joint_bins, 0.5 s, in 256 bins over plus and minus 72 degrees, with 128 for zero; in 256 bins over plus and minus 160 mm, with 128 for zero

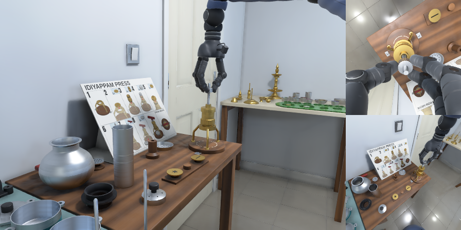R joints 133 53 -122 118 -80 23 89, 655 -345 248, 1 3 -100, 48 88 3, 17, tips 0 -20 176, 15 21 178, -15 19 178. Torso joints 625. Base. Camera 183 575 355, 56 -80 -21, -82 -58 1

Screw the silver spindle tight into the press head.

130 125 125 128 128 128 75 53 128 120 129 128 134 129 128 135 128 128 128 128 128
